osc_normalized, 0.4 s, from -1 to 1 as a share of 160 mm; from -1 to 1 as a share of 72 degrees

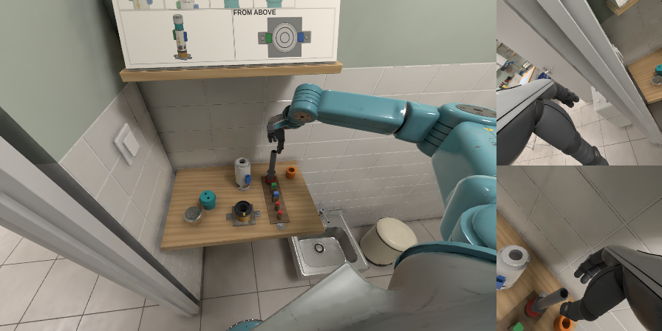R 523 -359 203, -1 -1 -100, 98 -22 -1, 48, tips 15 16 125, 21 78 126, 4 78 125. L 284 293 508, 0 0 -100, -100 0 0, 96, tips 15 12 123, 21 -106 124, 4 -106 125. Base. Head -28 45. Camera 126 -39 605, 62 -33 -71, -47 -88 0

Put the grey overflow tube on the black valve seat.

[0.010, 0.017, -0.118, 0.007, -0.003, 0.007, 0.21, -0.001, 0.040, 0.000, 0.000, -0.039, 0.000, 0.000, -0.032, 0.000, 0.000, 0.000, 0.000, 0.000, 0.000, 0.000, -1.00, 0.000, 0.000, 0.000, 0.000, 0.000, 0.000, 0.000, 0.000, 0.000, 0.000, 0.000, 0.000, 0.000, 0.000]
